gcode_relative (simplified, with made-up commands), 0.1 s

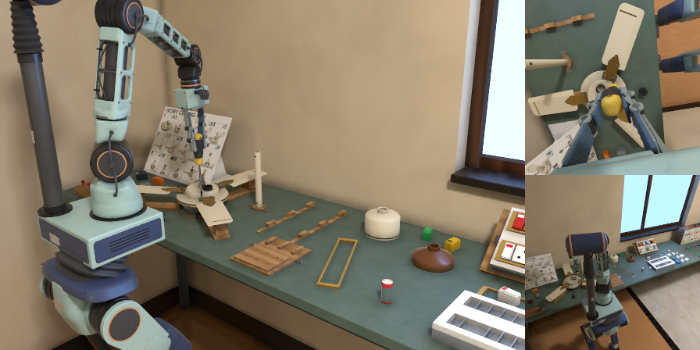R 403 101 262, 2 -4 -100, -100 -6 -2, 31. Base. Camera -651 -1167 689, 69 65 -31, 67 -74 -3

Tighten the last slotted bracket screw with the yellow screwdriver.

G91 G1 X-0.8 Y-0.2 Z-0.2 A0.0 B-0.1 C12.0 S21.8
